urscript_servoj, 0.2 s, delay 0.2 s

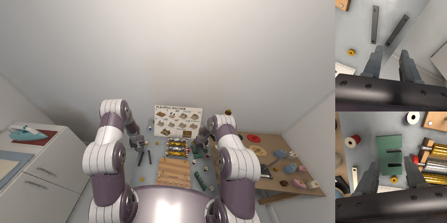R joints 0 49 35 73 0 23 -20, 485 -190 92, 1 0 -100, -34 94 0, 51. L joints 10 35 29 101 -1 14 10, 408 253 150, 0 0 -100, -34 94 0, 36. Torso joints 838. Base. Camera 26 9 919, 72 7 -69, 10 -100 0
servoj([0.0023, 0.8492, 0.6027, 1.2776, -0.0042, 0.4033, -0.3467]) # right
rq_move(117) # right
servoj([0.1807, 0.6183, 0.5103, 1.7599, -0.0098, 0.2528, 0.1736]) # left
rq_move(159) # left
set_torso([0.838])
set_base([0.000, 0.000, 0.0000])

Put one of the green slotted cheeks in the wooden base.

servoj([0.0227, 0.9102, 0.6556, 1.2726, -0.0044, 0.2890, -0.2796]) # right
rq_move(33) # right
